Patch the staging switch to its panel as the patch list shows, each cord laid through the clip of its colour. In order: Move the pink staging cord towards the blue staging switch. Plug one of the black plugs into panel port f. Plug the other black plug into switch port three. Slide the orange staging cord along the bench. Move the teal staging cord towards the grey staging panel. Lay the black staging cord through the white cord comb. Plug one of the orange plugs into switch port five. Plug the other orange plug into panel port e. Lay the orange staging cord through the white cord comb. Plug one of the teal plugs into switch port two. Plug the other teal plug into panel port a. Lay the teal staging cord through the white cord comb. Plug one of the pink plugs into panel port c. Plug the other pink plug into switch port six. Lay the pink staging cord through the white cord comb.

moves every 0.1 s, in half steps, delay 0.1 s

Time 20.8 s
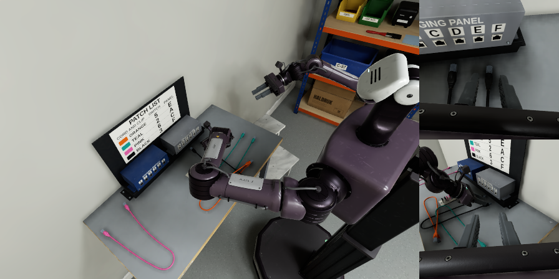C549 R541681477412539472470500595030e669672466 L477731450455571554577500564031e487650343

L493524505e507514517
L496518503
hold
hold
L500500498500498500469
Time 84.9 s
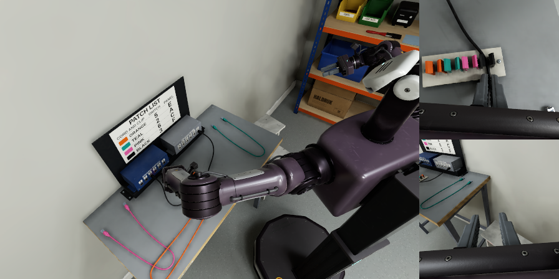C549 R633681518408539507508500600030e711660438 L476735386540584538569500428004e488622316

L507500493502464498500
L506500491502466498500
L504500491502466500500
L504500491502464500500
L504500491502464500500
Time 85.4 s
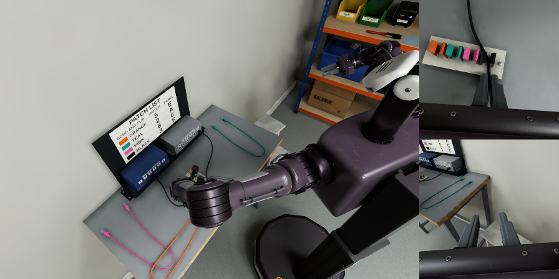C549 R633681518408539507508500600030e711660438 L477735384527582550588500452004e491618311

L504500491500468500500
L504500491500470500500
L503500493502480500500
hold
hold
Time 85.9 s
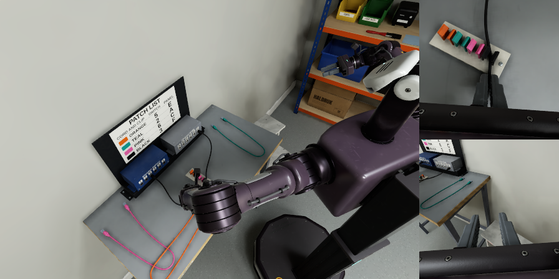C549 R633681518408539507508500600030e711660438 L478735383514581556597500476004e495615307

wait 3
L500500498
hold
hold
L499500496498500500524
hold
L499500496
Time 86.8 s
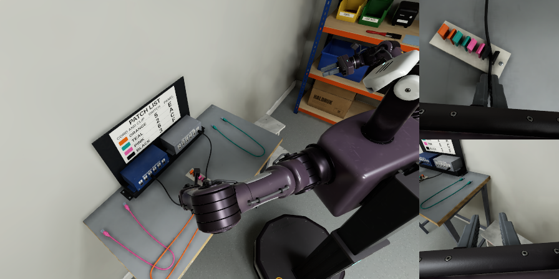C549 R633681518408539507508500600030e711660438 L478735382514582556597500475004e495615307

hold
hold
L500496498
L499480494498496500500
L499462492496490501500
